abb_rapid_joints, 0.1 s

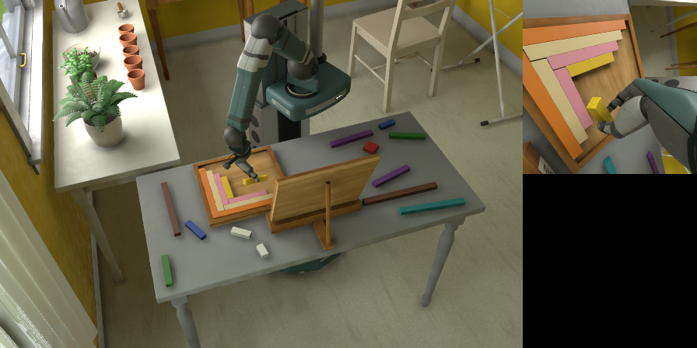R joints 71 34 115 49 107, 210 -357 849, 52 26 -81, -85 13 -50, 9, tips 15 30 124, 16 64 125, 6 44 63. Torso joints 620. Base. Camera 1311 -1060 2216, -58 39 -72, 60 80 -5
MoveAbsJ [71.4,33.7,115.4,48.5,106.5], vmax, fine, tool0;
g_MoveTo 9.4;
Set_thumb [15.5,29.5,123.9];
Set_index [15.6,63.7,125.3];
Set_middle [6.5,44.1,63.5];
Set_torso [619.5];
Set_base [0.0,0.0,0.0];

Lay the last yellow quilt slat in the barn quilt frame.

MoveAbsJ [74.1,37.1,110.0,52.2,117.3], vmax, fine, tool0;
g_MoveTo 0.0;
Set_thumb [16.3,41.7,121.0];
Set_index [17.5,50.7,121.2];
Set_middle [6.4,44.2,63.4];
